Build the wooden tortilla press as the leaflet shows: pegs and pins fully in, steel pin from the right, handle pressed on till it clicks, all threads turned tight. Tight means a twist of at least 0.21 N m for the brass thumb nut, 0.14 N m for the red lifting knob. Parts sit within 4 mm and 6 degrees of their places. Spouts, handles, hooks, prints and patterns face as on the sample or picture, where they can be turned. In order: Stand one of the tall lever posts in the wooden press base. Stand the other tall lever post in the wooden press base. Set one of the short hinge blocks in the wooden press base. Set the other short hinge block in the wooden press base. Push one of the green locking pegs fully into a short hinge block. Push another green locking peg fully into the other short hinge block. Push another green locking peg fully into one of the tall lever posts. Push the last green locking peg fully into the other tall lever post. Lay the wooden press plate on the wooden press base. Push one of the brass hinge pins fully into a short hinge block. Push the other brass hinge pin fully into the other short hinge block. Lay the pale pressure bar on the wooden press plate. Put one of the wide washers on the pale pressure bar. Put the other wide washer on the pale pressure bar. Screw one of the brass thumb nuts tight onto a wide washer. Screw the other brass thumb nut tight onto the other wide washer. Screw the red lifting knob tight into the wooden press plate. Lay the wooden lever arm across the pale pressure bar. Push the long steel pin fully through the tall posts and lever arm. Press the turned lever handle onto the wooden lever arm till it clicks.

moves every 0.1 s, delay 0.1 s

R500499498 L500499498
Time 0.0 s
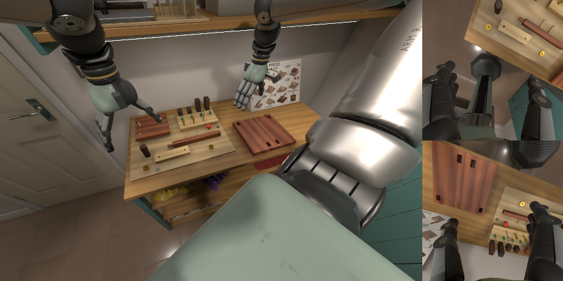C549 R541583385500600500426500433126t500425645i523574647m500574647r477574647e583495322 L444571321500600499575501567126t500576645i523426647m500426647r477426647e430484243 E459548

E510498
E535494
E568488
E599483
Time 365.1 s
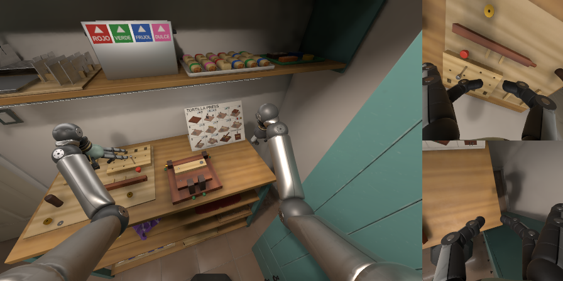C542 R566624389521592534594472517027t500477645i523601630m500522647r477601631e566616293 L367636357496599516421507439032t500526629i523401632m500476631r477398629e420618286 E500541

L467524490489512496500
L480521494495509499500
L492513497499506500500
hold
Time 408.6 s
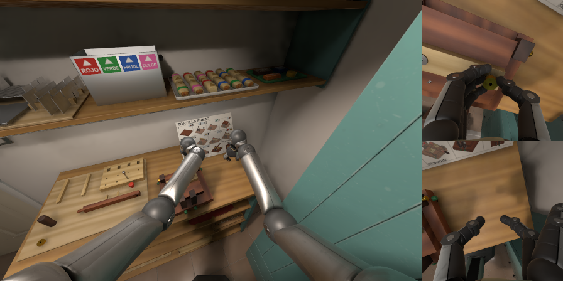C542 R532659390504595530599492514027t500477645i523601630m500522647r477601631e553622287 L471674376500600503585499553018t500514643i523491644m500479647r477485646e458615291 E500541

L503498498500556501500t500473485i500506498m500523492r500518493
L503498497501556501500t500474486i500502500r500517493
L502498497501556500500t500475486i500500501m500522492
L501498496500556500500t500477488i500499501
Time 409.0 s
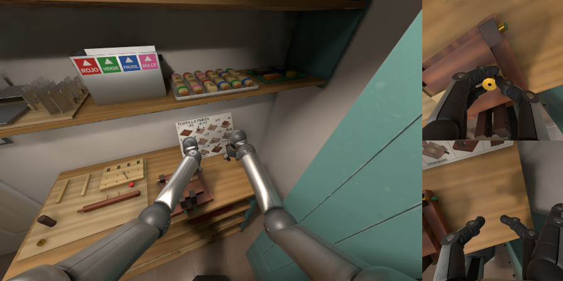C542 R532659390504595530599492514027t500477645i523601630m500522647r477601631e553622287 L473674375499600502596501471017t500513643i523502640m500479647r477485646e455620287 E500541

L501498496500556501500t500478489i500498501m500521492r500516494
L500498496500557501500t500480489i500498501r500515494
L500498496500557500500t500480490i500498501m500520493r500514495
L499498496500556500500t500481490i500498501
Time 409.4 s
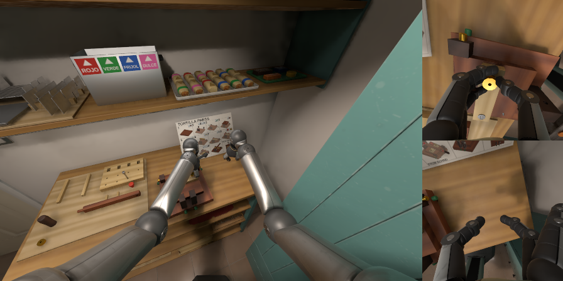C542 R532659390504595530599492514027t500477645i523601630m500522647r477601631e554622287 L474674374499600503542503409017t500513643i523500641m500479647r477485646e453623284 E500541

L499498496500556501500t500481491r500513495
L498498496500556501500
L498498497500557501500
L498498497500556501500
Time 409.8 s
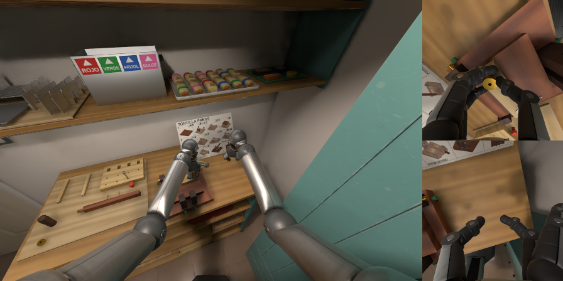C542 R532659390504595530599492514027t500477645i523601630m500522647r477601631e554622287 L473674372499600503460503408017t500513643i523499642m500479647r477485646e452624282 E500541

L497498498500557501500t500482491i500499500m500518493
L497499498500557501500t500485493i500498501m500517494r500511496
L497498499500557501500t500484493
L497498500500556502500t500483492i500499500m500518494r500512495
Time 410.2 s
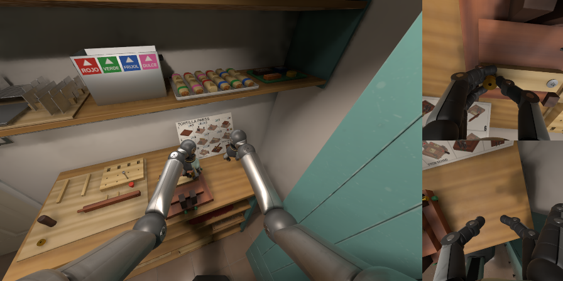C542 R532659390504595530599492514027t500477645i523601630m500522647r477601631e554622286 L471675371500600504405501470017t500514643i523498642m500479647r477485646e452624283 E500541

L497498500500556502500t500484493i500499501m500517495r500511496
L497498501500557502500t500483492m500517494
L498498501500556501500t500489495i500497501m500514495r500508497e491481522
L498498502500556501500i500497501
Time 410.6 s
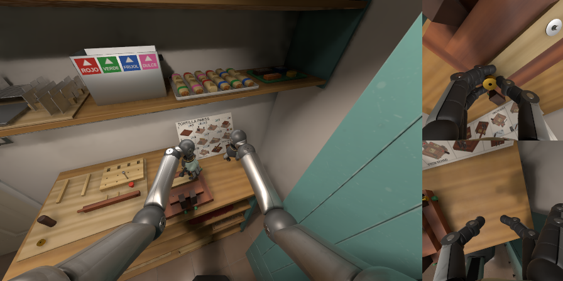C542 R532659389504595530599492514027t500477645i523601630m500522647r477601631e554622286 L470674372500600504414498551017t500514644i523496643m500479647r477485646e451620288 E500541

L499498502500556502500t500489496m500513496e488481520
L499498502500556502500t500487495i500499500m500514496e491486514
L500498502500556502500t500483493i500502499m500516495r500510496e494490510
L501498502500557501500t500481491i500503499m500517494r500511496e495491508
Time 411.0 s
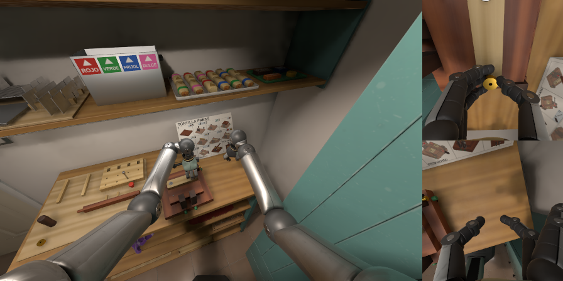C542 R532659389504595530599492514027t500477645i523601630m500522647r477601631e554622286 L470675374501600504481497598018t500515644i523494644m500480647r477485646e447613295 E500541

L502498502500557501500i500503499e495490509
L502498501500556502500t500481491i500503499m500518494r500512496
L503498501501557502500t500482492
L503498500500553501500
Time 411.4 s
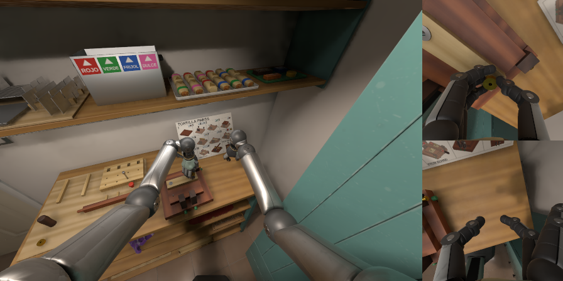C542 R532659390504595530599492514027t500477645i523601630m500522647r477601631e554622286 L471674375500600503561497579017t500514644i523497643m500480647r477485646e445609299 E500541

L501498499500533501500t500484493i500499500m500517494r500511496
L499498499500512500500t500485494i500498501r500510497
Lt500486494m500516495r500509497
Li500498501m500515495
